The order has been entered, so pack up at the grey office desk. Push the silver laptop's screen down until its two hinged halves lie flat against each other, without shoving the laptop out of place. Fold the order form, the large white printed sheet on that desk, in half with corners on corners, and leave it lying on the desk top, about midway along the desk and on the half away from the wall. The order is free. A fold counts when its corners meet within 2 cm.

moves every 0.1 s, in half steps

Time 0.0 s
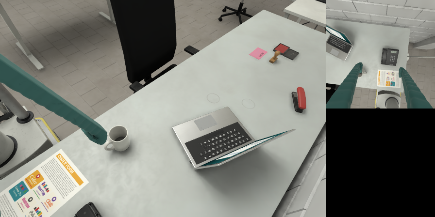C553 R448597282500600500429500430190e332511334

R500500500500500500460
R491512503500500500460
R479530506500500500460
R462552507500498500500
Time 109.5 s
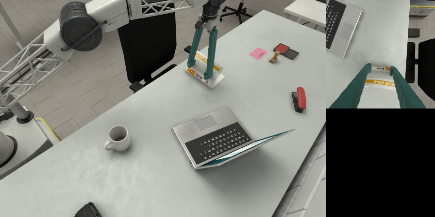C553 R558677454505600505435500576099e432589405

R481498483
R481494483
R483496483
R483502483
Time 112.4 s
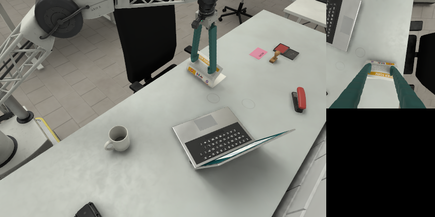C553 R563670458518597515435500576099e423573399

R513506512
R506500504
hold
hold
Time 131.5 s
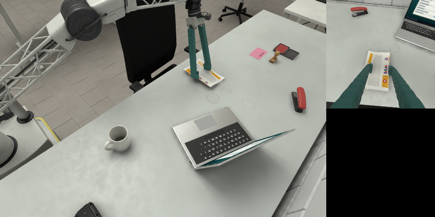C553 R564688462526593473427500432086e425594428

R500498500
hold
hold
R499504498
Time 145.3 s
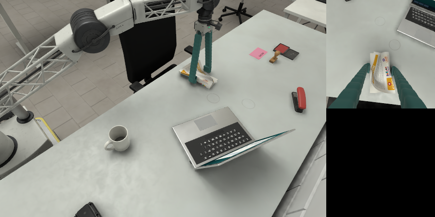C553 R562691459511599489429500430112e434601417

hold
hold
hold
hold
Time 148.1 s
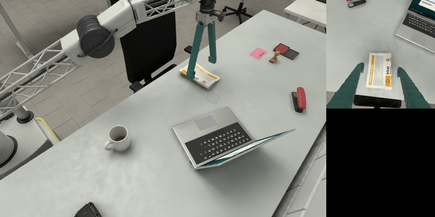C553 R562680459511599489429500430174e437607419

hold
hold
R497500503500498500460
R494500507500498500460
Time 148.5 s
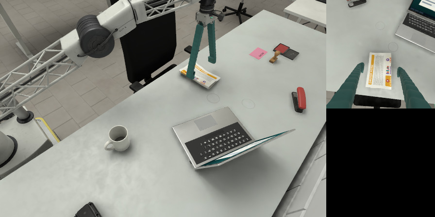C553 R562680460511599489429500430174e437607419

R491498510500498500460
R493500509501498502500
R493498511
R493502509501498502460
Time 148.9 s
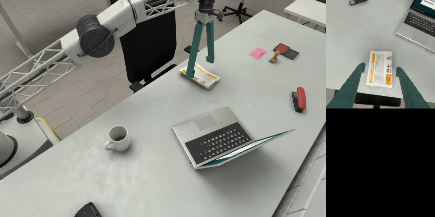C553 R561680462510599490430500429158e437607420

R491498510503496501460
R492498507503496501460
R493498509503498501460
R491502512501498502460
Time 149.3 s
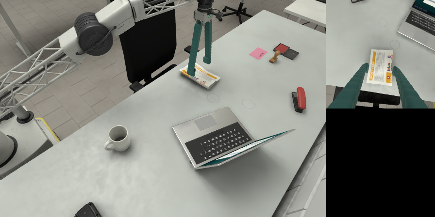C553 R559680464510599491431500427122e435605420

R491500510500498500460
R493502509500498500460
R492498507503498501460
R495502508503498501466
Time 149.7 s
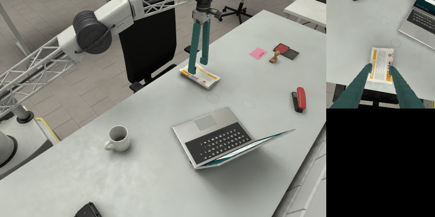C553 R558681466509599492433500426086e434604421

R494508507503498503500
R496514506504498505500
R498520501504500505500
R497522499504500505500
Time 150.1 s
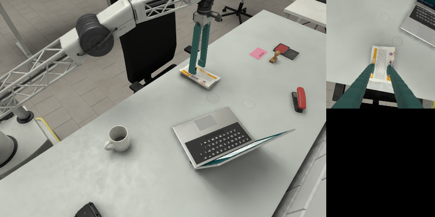C553 R557684467507600494433500426066e436607420

R494516496506500504500
R493516492506500504500
R493512492506500504500
R493514494504500505500
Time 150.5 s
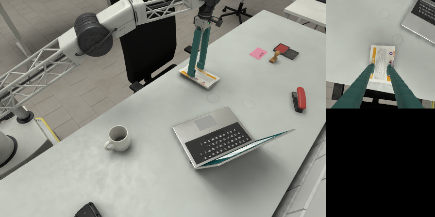C553 R556688466504600497433500426066e436605417

R496514495504500505500
R497512497503500503500
R498512494503500503500
R497510497503500503500
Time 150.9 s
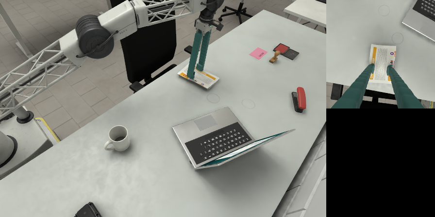C553 R555690465501600499433500426066e438606416

R499508496
hold
hold
hold
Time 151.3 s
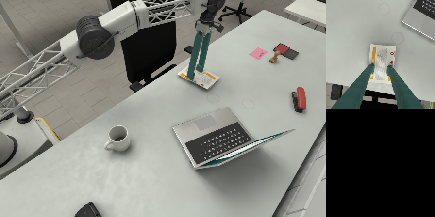C553 R555691465500600500433500426066e438606415

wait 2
R497500499500500500496
R497500497500500500492
R497500497
R497498497500500500490
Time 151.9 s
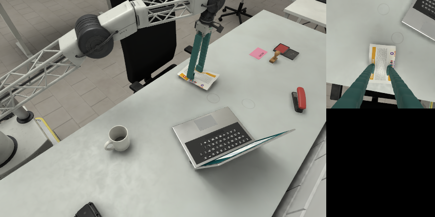C553 R555691464500600500433500426061e437604415

R497498497
R496498495500500500494
R496500495
R497498497
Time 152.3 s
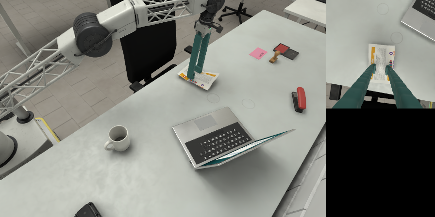C553 R554691464500600500433500426050e437602414

R497498499
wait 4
R499500498
hold
R499500498500500500496
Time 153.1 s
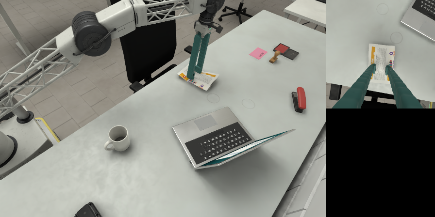C553 R554691463500600500433500426050e436601414

R497500499
R497500497500500500492
R497500497
R496500495500500500490
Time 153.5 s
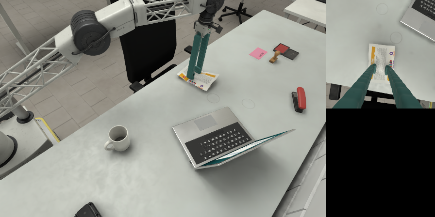C553 R554691463500600500433500426043e435600413

R496500495
R496498495500500500497
hold
hold
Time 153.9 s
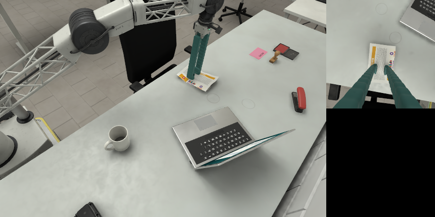C553 R553691462500600500433500426036e435598413

hold
hold
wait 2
R500496500500500500506
R500494500500500500518
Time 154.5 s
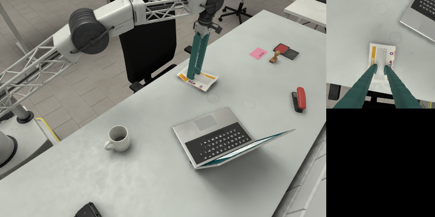C553 R553691462500600500433500426036e435598413

hold
hold
hold
hold
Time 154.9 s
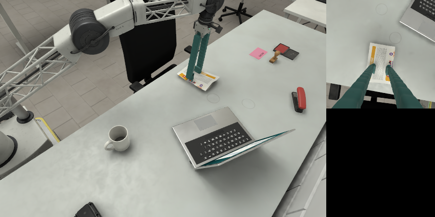C553 R553691462500600500433500426054e435599413

hold
R497498499500500500512
hold
R500498500
R500500500
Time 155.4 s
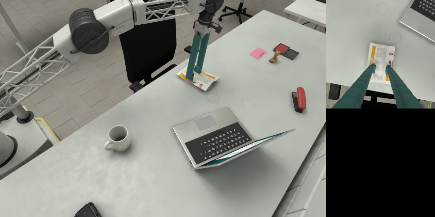C553 R553691462500600500433500426055e435598413

hold
hold
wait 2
R500500500
R500502500
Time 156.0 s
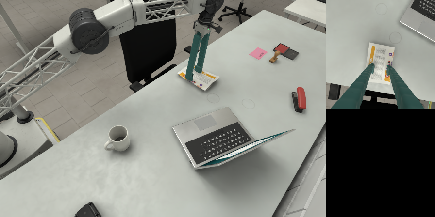C553 R553691462500600500433500426066e435598413

R500502500502500499503
R500502500502500499503
R499500498500500500503
R497502499500500500503
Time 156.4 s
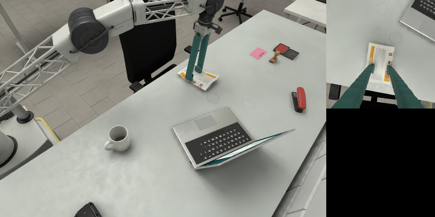C553 R553692462500600500433500426068e435598412

hold
R497496499500500500497
R500500500
hold
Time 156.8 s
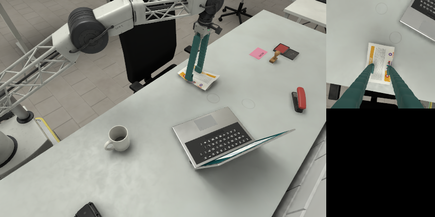C553 R553692462500600500433500426069e434597412

R500498500500500500509
hold
hold
hold
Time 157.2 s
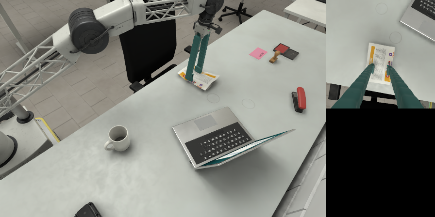C553 R553692462500600500433500426066e435598412

hold
hold
hold
R500500500502500499500
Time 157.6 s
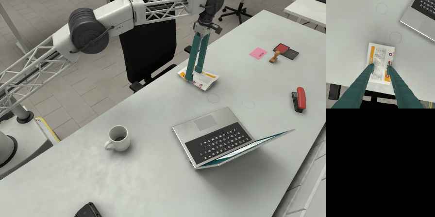C553 R553692462500600500433500426068e435598412

R499500498503500497500
R499496498505500496500
R498494501506500493506
R503500501
